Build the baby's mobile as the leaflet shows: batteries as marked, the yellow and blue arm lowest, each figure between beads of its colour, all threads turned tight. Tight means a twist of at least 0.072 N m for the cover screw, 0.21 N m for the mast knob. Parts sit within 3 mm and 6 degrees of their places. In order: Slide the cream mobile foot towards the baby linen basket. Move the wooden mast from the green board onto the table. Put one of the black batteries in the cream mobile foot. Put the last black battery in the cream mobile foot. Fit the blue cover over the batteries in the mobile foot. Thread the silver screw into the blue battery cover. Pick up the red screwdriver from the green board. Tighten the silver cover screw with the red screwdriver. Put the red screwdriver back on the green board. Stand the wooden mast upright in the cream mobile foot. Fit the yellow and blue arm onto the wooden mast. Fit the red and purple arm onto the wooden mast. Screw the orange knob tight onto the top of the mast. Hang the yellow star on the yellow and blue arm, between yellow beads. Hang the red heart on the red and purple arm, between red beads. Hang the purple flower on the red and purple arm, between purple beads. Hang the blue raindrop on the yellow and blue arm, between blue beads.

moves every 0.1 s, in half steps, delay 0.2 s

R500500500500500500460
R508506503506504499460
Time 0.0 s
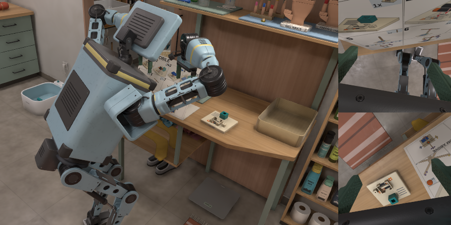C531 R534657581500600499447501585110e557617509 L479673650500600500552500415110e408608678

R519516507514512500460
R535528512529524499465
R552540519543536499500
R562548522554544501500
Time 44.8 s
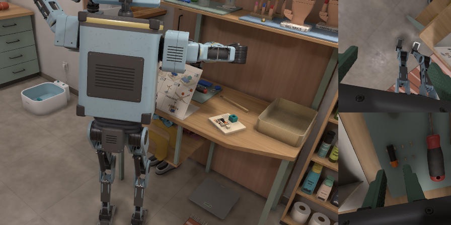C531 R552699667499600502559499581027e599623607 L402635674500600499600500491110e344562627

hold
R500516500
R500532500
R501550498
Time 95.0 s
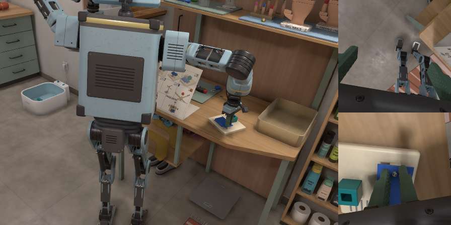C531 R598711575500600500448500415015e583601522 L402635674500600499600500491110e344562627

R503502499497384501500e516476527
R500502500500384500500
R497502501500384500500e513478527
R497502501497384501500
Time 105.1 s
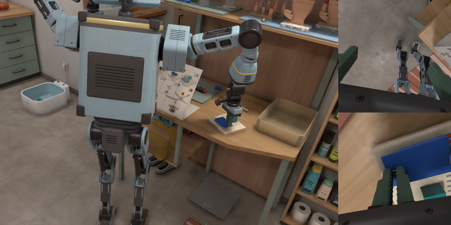C531 R599711575500600500471500596008e595582554 L402635674500600499600500491110e344562627

R499502502502618501500
R499502502503620499500
R499502502503620499500e489522458
R499502502503618499500
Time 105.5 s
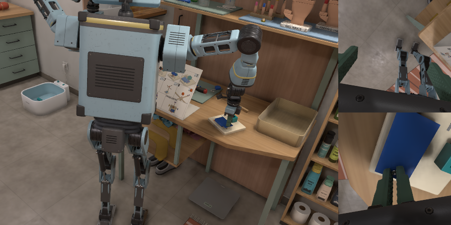C531 R599711574500600499562500578008e593586544 L402635674500600499600500491110e344562627

R501502503503618499500
R501502503503618499500e487524464
R501502503501620498500
R501502503501620498500
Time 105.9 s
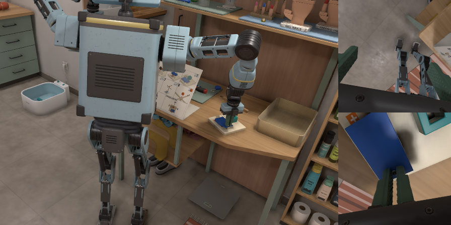C531 R598711574500600500600500504008e590590536 L402635674500600499600500491110e344562627

R503502502503618499500e486526465
R503502502503618499500
R503502502501620498500e484528469
R504502500501618498500
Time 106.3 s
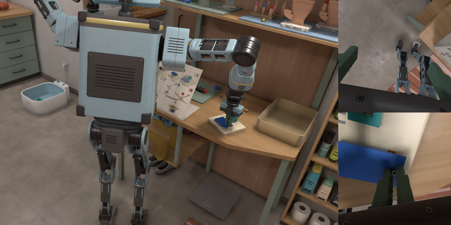C531 R598711575499600500568500427008e588594530 L402635674500600500600500491110e344562627

R504502500501618498500e484530469
R503502499501620498500
R504502498501620498500
R504502498501616498500e481532474
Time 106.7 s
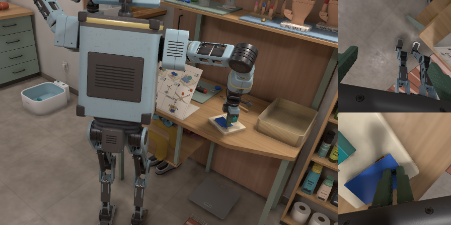C531 R598711575499600500501500400008e585599525 L402635674500600500600500491110e344562627

R502502497501598498500
R499502497500572500500
R499504497500542500500
hold
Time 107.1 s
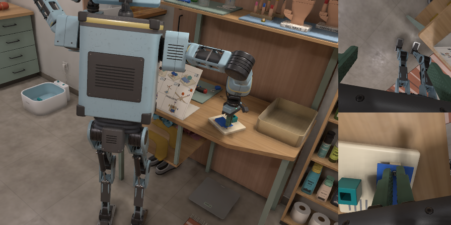C531 R599711575500600500429500430008e582604520 L402635674500600499600500491110e344562627

hold
hold
R499504497500502500512
hold
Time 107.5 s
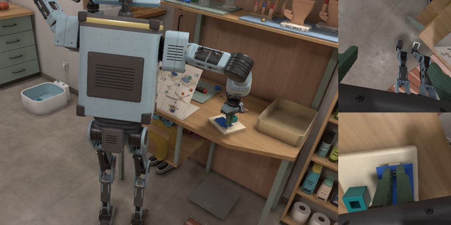C531 R599711575500600501418500443008e581605519 L402635674500600499600500491110e344562627

hold
R497504498499502502500
R497502498
R497498498
R497492498
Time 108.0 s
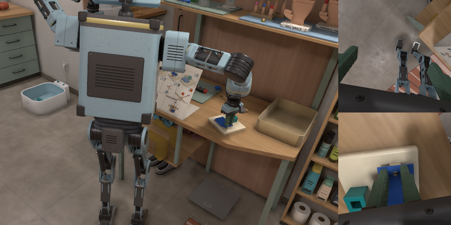C531 R599711575500600501417501444020e581605519 L402635674500600499600500491110e344562627

R496478507e491496492
R491468518502500501500e490494489
R485466543508498503500
R475470567512496503526
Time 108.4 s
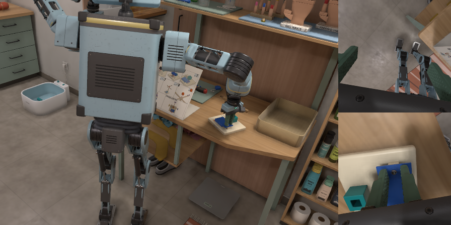C531 R598709575500600500417500444020e580605518 L402635674500600500600500491110e344562627

R467484590514494504500
R465494608515494507500e543534544
R466502614514494509500e551540558
R468506615514492509500e554536572
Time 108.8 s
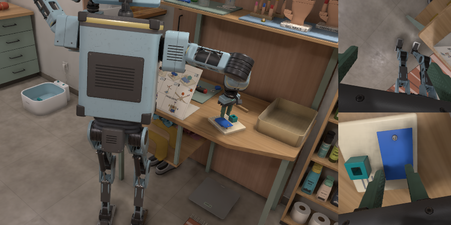C531 R592703591497600509419503441046e585608523 L402635674500600499600500491110e344562627

R470508616511492509500e555532582
R471506617510490511500e551530591
R472504612508490510500
R472502612506490509500
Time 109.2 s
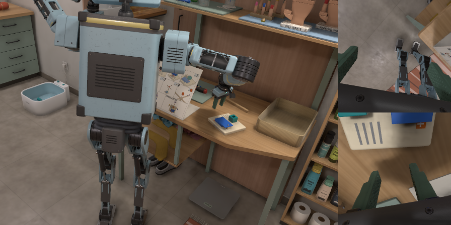C531 R585704616489598517422503437046e597615541 L402635674500600500600500491110e344562627

R471498614505488508500
R470494611503486507500
R469490610501486506500
R467488609499488502500
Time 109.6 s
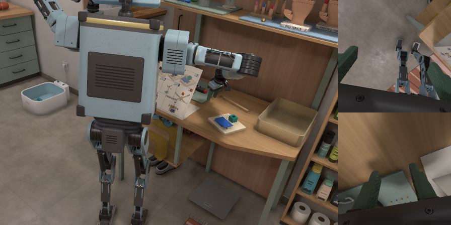C531 R579704640481596519428500431046e604617565 L402635674500600500600500491110e344562627

R467486609498488499500
R466484606498488496500e490494614
R468484600497488493500e482490611
R470484592497490493500
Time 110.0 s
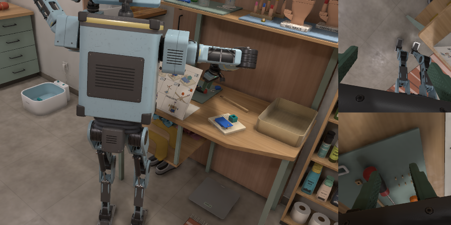C531 R572701664479596516435499424046e604618590 L402635674500600500600500491110e344562627

R476490568497492493500
R484490549499494494500
R492496524
hold
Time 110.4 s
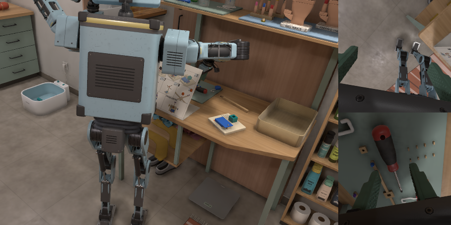C531 R567698681482598512441500419046e600617608 L402635674500600499600500491110e344562627

hold
hold
hold
R503510499506500506500
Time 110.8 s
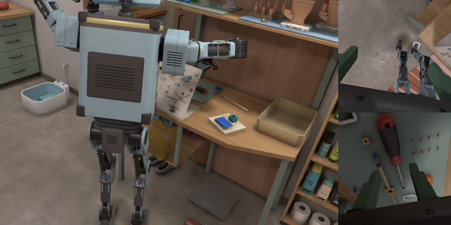C531 R566698683483598512441500419046e599617609 L402635674500600500600500491110e344562627

R503522499512500515500
R503536495519500526500
R503546495524500534500
R506550494521500527500
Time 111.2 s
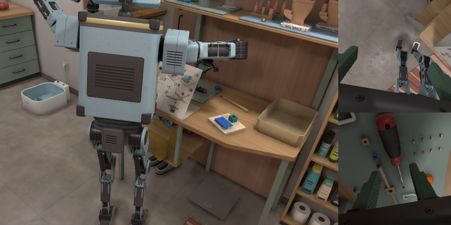C531 R566700683478596516441500419046e600618606 L402635674500600499600500491110e344562627

R504546498514500518500
R501540498508500510500
R500534500
R500524500
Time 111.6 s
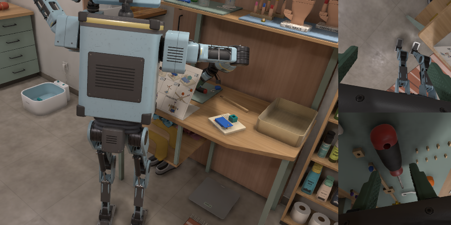C531 R567711682459586530441500419046e601625601 L402635674500600500600500491110e344562627

R500516500
hold
R500504500
hold
